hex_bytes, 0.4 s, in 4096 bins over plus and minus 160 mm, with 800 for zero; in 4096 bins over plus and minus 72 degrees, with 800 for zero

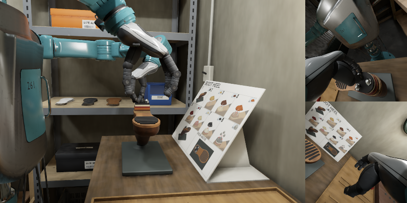R -8 48 483, 0 100 0, 99 0 14, 69, tips 15 5 124, 21 89 126, 4 89 125. L -52 114 814, 0 100 0, 68 0 73, 6, tips 19 -34 124, 24 -56 126, 6 -54 124. Base. Camera 314, 0 15 99, 100 -2 0

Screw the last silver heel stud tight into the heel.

8008008008008008004758008008008008008008008008008027F97EC7FF8027F3FFF7E78118078037F18057FE7EF80C800800800
